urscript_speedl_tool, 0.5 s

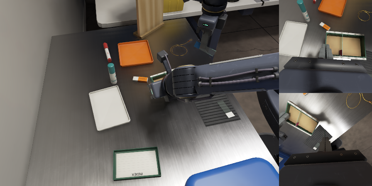R 202 440 590, -1 100 1, 48 0 88, 0. L 39 538 483, -27 75 60, 92 2 38, 2. Camera 627, -3 76 65, 100 4 0

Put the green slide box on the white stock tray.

speedl(in_tool([-0.009, -0.019, 0.017, 0.00, 0.00, 0.00]), a=5) # right
rq_move(254) # right
speedl(in_tool([-0.027, 0.102, -0.051, 0.47, 0.20, -0.46]), a=5) # left
rq_move(255) # left
